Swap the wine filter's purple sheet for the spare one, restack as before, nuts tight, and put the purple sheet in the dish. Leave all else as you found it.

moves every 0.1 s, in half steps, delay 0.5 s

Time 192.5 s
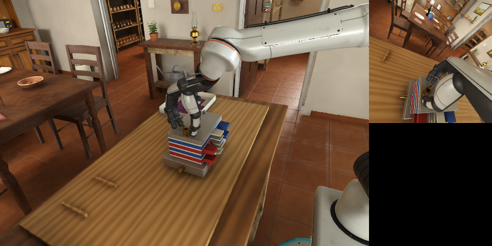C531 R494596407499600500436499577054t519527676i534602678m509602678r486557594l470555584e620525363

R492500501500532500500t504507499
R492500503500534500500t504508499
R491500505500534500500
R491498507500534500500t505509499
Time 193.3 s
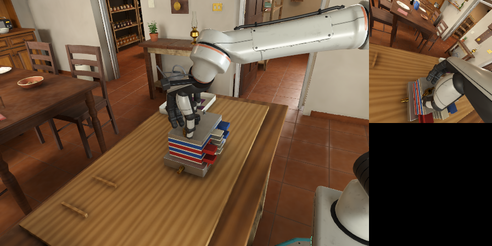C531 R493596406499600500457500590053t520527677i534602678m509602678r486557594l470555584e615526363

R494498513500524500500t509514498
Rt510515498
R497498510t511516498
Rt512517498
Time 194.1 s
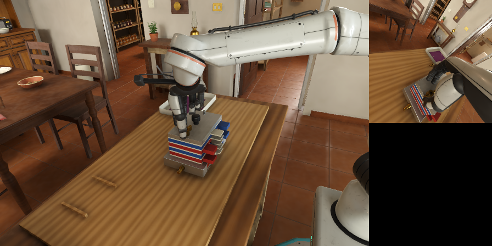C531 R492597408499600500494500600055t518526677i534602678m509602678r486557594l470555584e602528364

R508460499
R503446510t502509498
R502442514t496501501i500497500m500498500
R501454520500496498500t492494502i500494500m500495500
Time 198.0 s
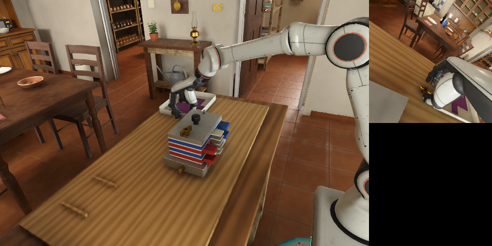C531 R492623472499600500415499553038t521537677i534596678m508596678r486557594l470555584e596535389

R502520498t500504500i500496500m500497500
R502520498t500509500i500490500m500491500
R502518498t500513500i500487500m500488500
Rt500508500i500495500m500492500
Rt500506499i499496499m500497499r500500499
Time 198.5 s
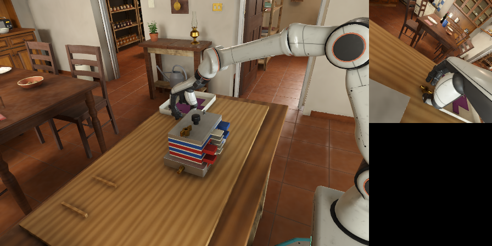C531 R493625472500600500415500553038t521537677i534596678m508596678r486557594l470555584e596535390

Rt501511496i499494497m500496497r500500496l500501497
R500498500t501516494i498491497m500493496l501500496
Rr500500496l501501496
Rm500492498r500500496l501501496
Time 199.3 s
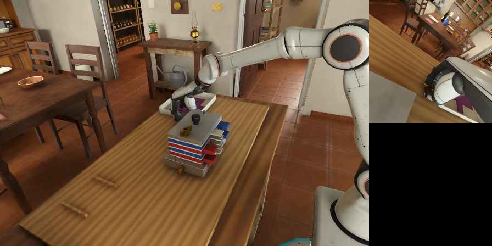C531 R493630472500600500415500553012t522550676i534583677m509585677r486557591l470556582e595535390

R503460496i498492497r500501496l500501497
R505448491500502500500r500501497l500501497
R510446485498508500500
R511448479498520500500r499502498
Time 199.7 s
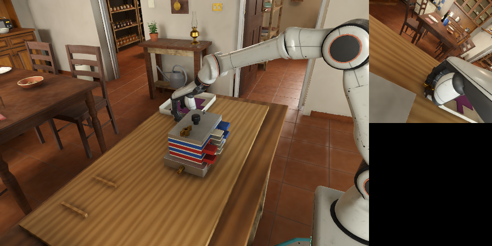C531 R493630472500600500415500553012t522550676i534583678m509584677r486557586l470557577e595536390

R511452477500530500500
R516450472500534500500
R519446468500534498500
R519442466500536498500
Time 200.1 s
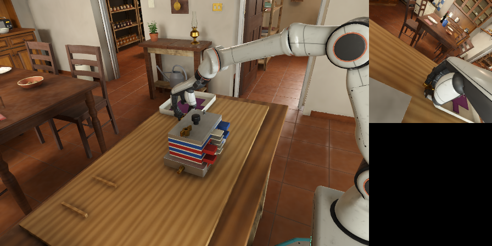C531 R493621471500600500416500554012t522550676i533582678m509584677r486558581l469559573e598533387

R519444464500536498500
R519448464500536498500
R519452466500536498500
R519460466499536496500
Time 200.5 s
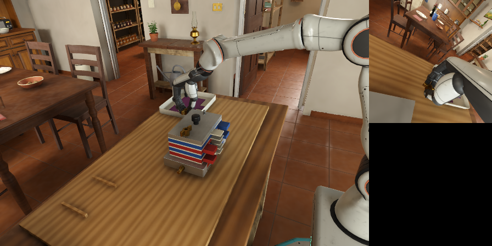C531 R496610465499600500430500572012t522550676i533582678m509584677r486560580l469559572e603530379

R521468465499536496500
R521476465500536498500
R519482464500536498500
R519488466498534498500
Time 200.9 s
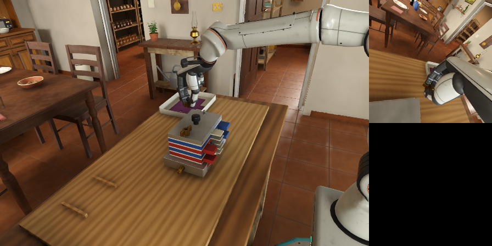C531 R500599458498600500453499588012t522550676i533582678m509584677r486560580l469559572e607528373

R519490468498534498500
R518492470498536498500
R516494472498536498500
R519496468499536496500
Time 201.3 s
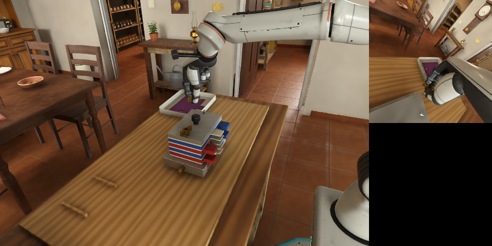C531 R505592450499600501479499598012t522550676i533582678m509584677r486560580l469559572e608527370

R521498465499532496500
R516502470498524498500
R511502481498516498500
R505502491498508498500
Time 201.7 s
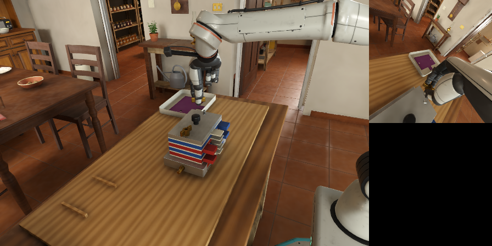C531 R508591445498600501502499600012t522550676i533582678m509584677r486560580l469559572e608527369

hold
hold
hold
hold
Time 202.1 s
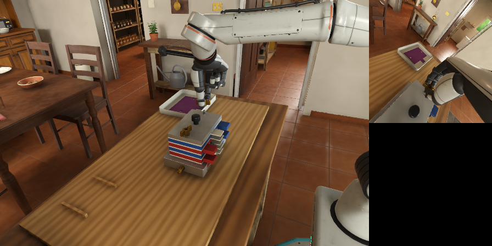C531 R512590437499600501527499596012t522550676i533582678m509584677r486560580l469559572e605528369

hold
R504500501
hold
hold
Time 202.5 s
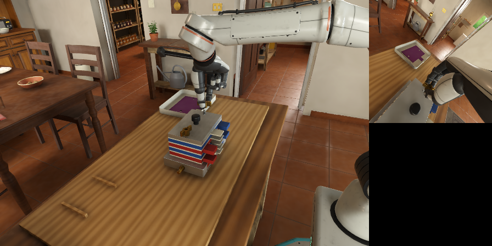C531 R512590436500600500529500596012t522550676i533582678m509584677r486560580l469559572e605528369

hold
R502508500
R502516500500502500500
R502518500
R502516500
R502514500
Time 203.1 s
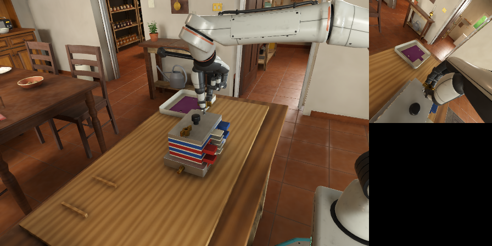C531 R512591437500600500529500596012t522550676i533582678m509584677r486560580l469559572e605528369

R502514500t501512496i499494498m499494497r500501499
R502508500t500504499i500498499m500498499
Rt500499500i500501500m500501500r500499500
Rt500499500i500502500m500502500r500499500
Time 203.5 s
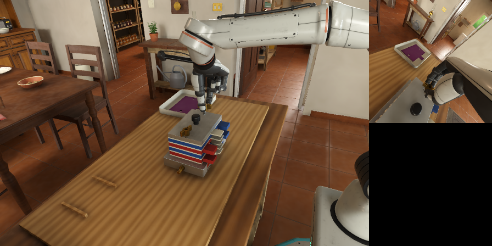C531 R512594437500600500530500595012t522550676i533582678m509584677r486560580l469559572e604528369

Rt500499500i500502500m500502500
Rt500498500i500503500m500503500
Rt500494500i500507500m500506500r500500502l500499502
Rt500487500i500512500m500511500r500497504l501496504
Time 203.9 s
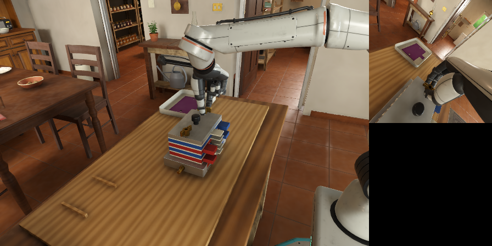C531 R512596437500600500530500595014t522549676i534583677m509585677r486560580l469559572e604528369

Rt500485501i500515501m500513501r500498508l501498507
Rl501499505
Rr500500504l500500503
Rt500498500r500500503l500500502
Rm500501500r500500503l500500502
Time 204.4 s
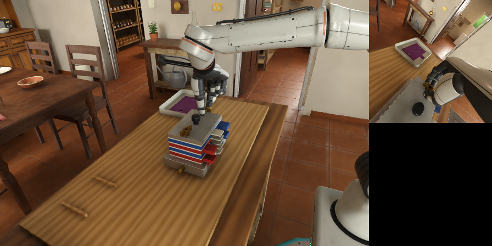C531 R512597437500600500530500595024t521544676i534589677m509590677r486559581l469558573e604528369

Rr500500503l501500502
Rr500500503l501500502
Rr500500503l501500502
Rl500500502
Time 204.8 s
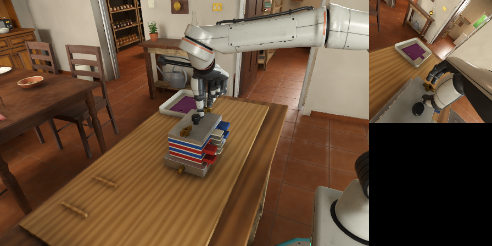C531 R512597437500600500530500595049t521531677i534602678m509601678r486557588l469556579e604528369

Rl500500502
hold
R500498502
R490494515500494500500
R478492529502488500500
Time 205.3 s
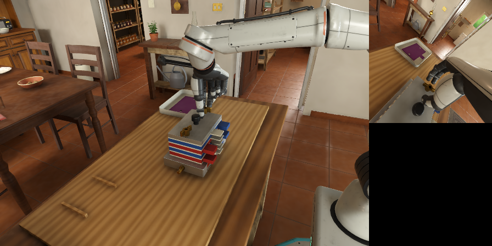C531 R512597437500600500530500595050t521531677i534602678m509602678r486557594l469556584e604528369

R477494537502486500500
R486498542500484500500
R505498553500484502500
R525498554500484502500
R546496533502486502500
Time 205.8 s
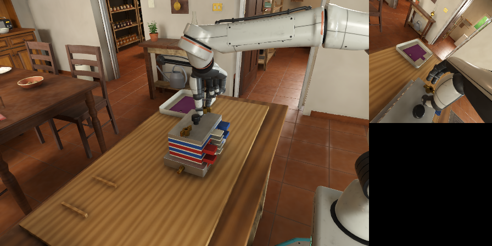C531 R509596440500600501526499597050t521531677i534602678m509602678r486557594l470556584e602529370

R558496506502486502500t499504500
R552496471502484502500t497503499
R532500446502484500500t495500500
R497500437500484500500t495497500
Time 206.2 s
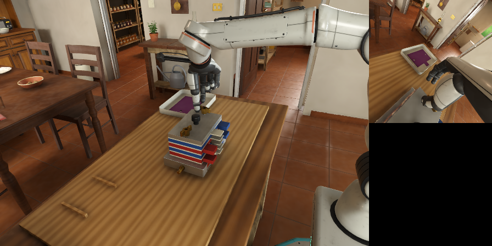C531 R509596451501600500514500599053t522528677i534602678m509602678r486557594l470556584e602529372

R465502447500484500500t497494500
R443502474500484500500t499494500
R437500505500486500500t501495501
R452500538498486500500t503497501
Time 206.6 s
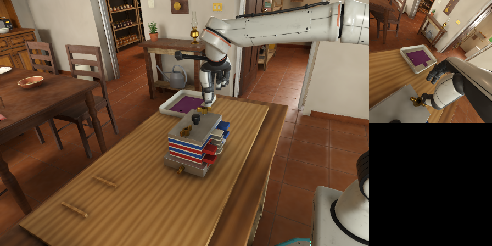C531 R518596447500600501503499600045t522536676i534602678m509602678r486557594l470556584e615526367

R478498558498484500500t504500500
R512498558500484502500t504503500
R540498544501486504500t503505500
R559496514501486504500t500506499
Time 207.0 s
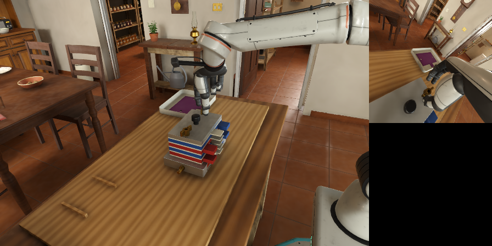C531 R508596441500600501491499600052t517529676i534602678m509602678r486557594l470556584e611527368

R561498482502484502500t496504499
R539500453502484500500t494499500
R511502437500486500500t495495501
R476500442500486500500t497494501
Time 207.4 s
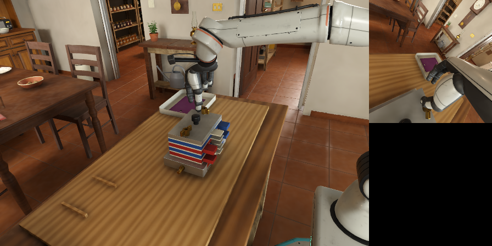C531 R507596451501600500479500598052t526529677i534602678m509602678r486557594l470556584e609527370

R449500461500484500500t500494501
R438500495498484500500t501495501
R444500529498484500500t503498500
R471500552500486500500
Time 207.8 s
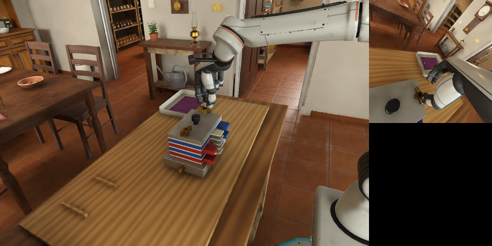C531 R515596444500600501468499595045t520535676i534602678m509602678r486557594l470556584e621525364

R502500559500486502500t503503500
R534498545499486504500t502505500
R557496524502486502500t499506499
R562496488502484502500t496503499
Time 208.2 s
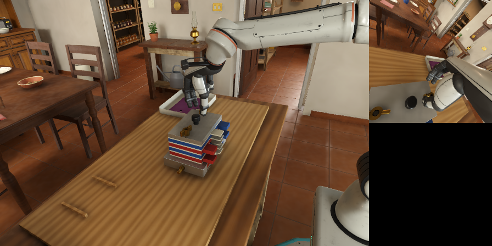C531 R503596442501600501456500590055t518526677i534602678m509602678r486557594l470556584e613526367

R550500458500484502500t494498500
R518502440500484500500
R485500435500484500500t498494501
R456500456500486500500t500494501
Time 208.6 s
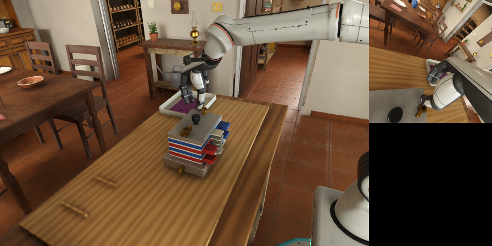C531 R507596451501600500447500585047t526533677i534602678m509602678r486557594l470556584e615526368

R440500484500486500500t502496501
R443500518498484500500t503499500
R461500545498484500500t504502500
R494500558500486502500t503504499
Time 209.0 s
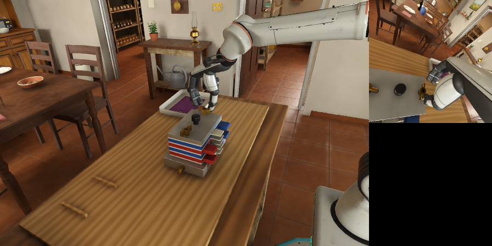C531 R511596440500600501437499578048t518533676i534602678m509602678r486557594l470556584e623525363

R525498554500486502500t501505499
R552496529500486502500t498505499
R564498501502486502500
R553498465502484502500t495499500
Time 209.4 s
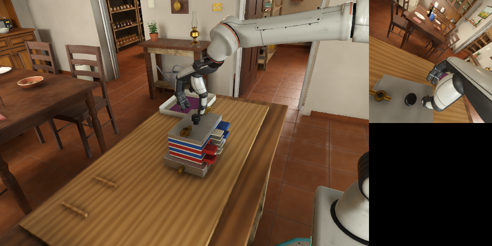C531 R500596440501600501429500571056t520525677i534602678m509602678r486557594l470556584e617526366

R530500442500484500500t497495501
R495502437498486500500t499494501
R463500446498486500500t501494501
R445500476500484498500t502497501
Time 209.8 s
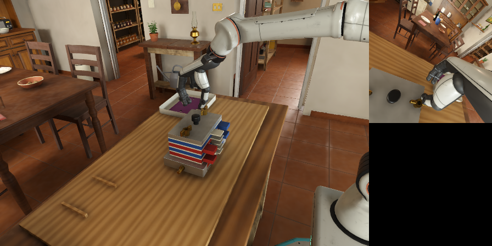C531 R507596448500600501421500561045t524536676i534602678m509602678r486557594l470556584e617526367

R443500504500486500500t503500501
R464500511498492502500t504503500
hold
Rt501505499
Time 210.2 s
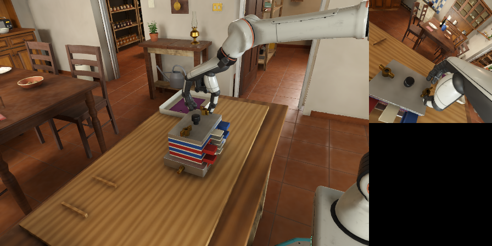C531 R507597436500600501414499552052t518529676i534602678m509602678r486557594l470556584e622525364

R502498500t500505499
R500498502t500505499
R497498510
R495498520t499504500
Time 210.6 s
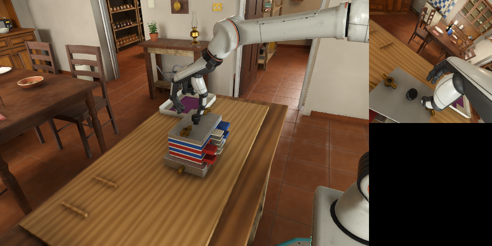C531 R499597437500600501411500545054t522527677i534602678m509602678r486557594l470556584e616526368

R495498524
R498498526t498504500
R505500525
R509500523
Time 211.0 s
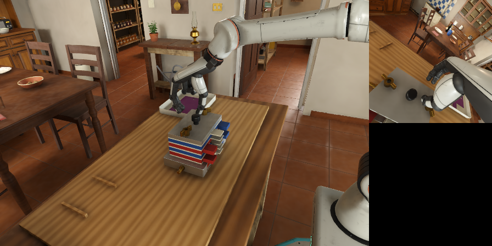C531 R499597437500600501411499545051t523530677i534602678m509602678r486557594l470556584e616526368

R508498513t497501500
Rt496499500
hold
Rt495497499
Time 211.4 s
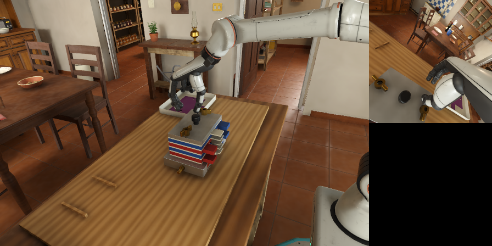C531 R498597443500600500411500546048t523533677i534602678m509602678r486557594l470556584e613527371

R506500503500502500500t494497499
R513498512500514500500
R519498521500528500500t494496500
R525498524500536500500t494495500
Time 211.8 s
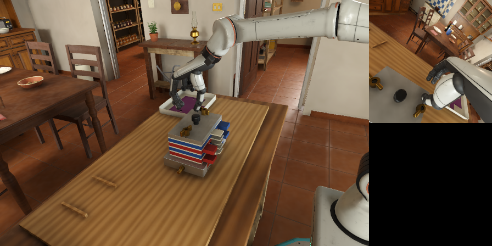C531 R498597444500600500411499546047t524534677i534602678m509602678r486557594l470556584e612527371

R530498520502536498500
R532498519502536498500t492494501
R534498515502536498500
R537500509502536498500t489492501
